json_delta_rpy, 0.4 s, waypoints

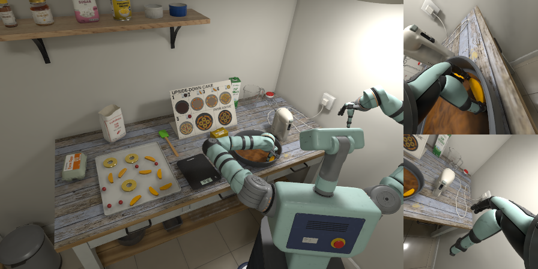R 469 -199 343, 0 0 -100, 100 0 0, 81, tips 13 -10 103, 18 89 104, 3 90 105. L 516 65 16, 0 0 -100, -79 61 0, 40, tips 12 -3 105, 13 -73 105, 5 -38 53. Base. Camera -501 412 964, 78 4 -62, 8 -100 4

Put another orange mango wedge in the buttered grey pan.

{"right": {"position": {"x": 0.3, "y": -0.3, "z": -0.4}, "rotation": {"roll": 0.0, "pitch": 0.1, "yaw": 0.0}}, "left": {"position": {"x": 0.0, "y": 0.3, "z": -1.4}, "rotation": {"roll": 0.1, "pitch": 0.1, "yaw": 0.0}, "grip": 0.57, "thumb": {"thumb_x": -0.1, "thumb_y": 4.9, "thumb_z": -0.2}, "index": {"index_x": -0.1, "index_y": -6.1, "index_z": -0.1}, "middle": {"middle_x": 0.0, "middle_y": 0.5, "middle_z": 0.7}}}
